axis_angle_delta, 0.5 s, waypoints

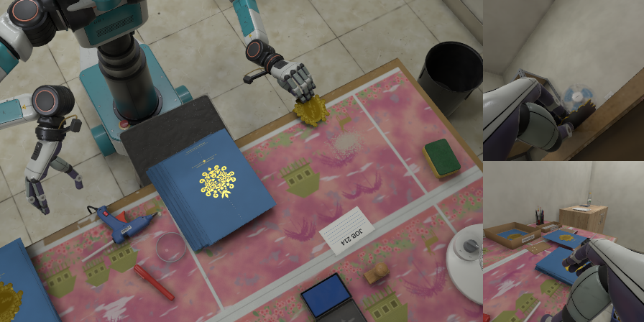R 558 -316 190, 63 4 -78, 27 -95 17, 78, tips 14 1 122, 21 94 122, 4 94 123, -13 94 119, -28 94 102. L 536 375 11, 94 16 -31, -32 2 -95, 0, tips 15 -44 121, 20 -58 122, 4 -55 123, -13 -54 120, -28 -55 107. Camera 1123 -155 1365, -34 19 -92, 49 87 0

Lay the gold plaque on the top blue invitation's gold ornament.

right position: 0.0 0.0 0.0; gripper: 7.8; thumb: 0.0 0.0 0.0; index: 0.0 0.0 0.0; middle: 0.0 0.0 0.0; ring: 0.0 0.0 0.0; little: 0.0 0.0 0.0
left position: 2.7 -2.6 5.9; rotation: 0.15 0.71 -0.69 8.2; thumb: 0.1 -1.1 -0.5; index: 0.0 0.5 -0.2; middle: 0.1 0.7 -0.3; ring: 0.0 0.2 0.0; little: 0.0 0.1 0.0
